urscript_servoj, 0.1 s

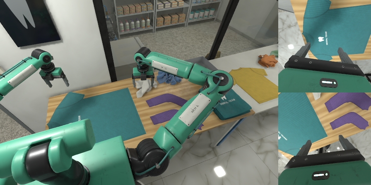R joints 139 63 -126 110 -68 92 -123, 503 -370 354, -1 0 -100, -28 -96 0, 98. L joints 107 24 -95 73 105 -96 32, 689 130 351, -1 0 -100, -28 -96 0, 98. Torso joints 648. Base. Camera -97 -156 990, 64 -20 -74, -32 -95 -2
servoj([2.4194, 1.0965, -2.1952, 1.9284, -1.1847, 1.6023, -2.1403]) # right
rq_move(28) # right
servoj([1.8692, 0.4188, -1.6616, 1.2664, 1.8244, -1.6809, 0.5670]) # left
rq_move(28) # left
set_torso([0.648])
set_base([0.000, 0.000, 0.0000])

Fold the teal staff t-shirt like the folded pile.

servoj([2.3353, 1.0388, -2.1741, 1.8576, -1.2048, 1.5496, -2.0194]) # right
rq_move(35) # right
servoj([1.8396, 0.4513, -1.6632, 1.2736, 1.7975, -1.6669, 0.4087]) # left
rq_move(35) # left
set_base([0.000, 0.000, 0.0007])
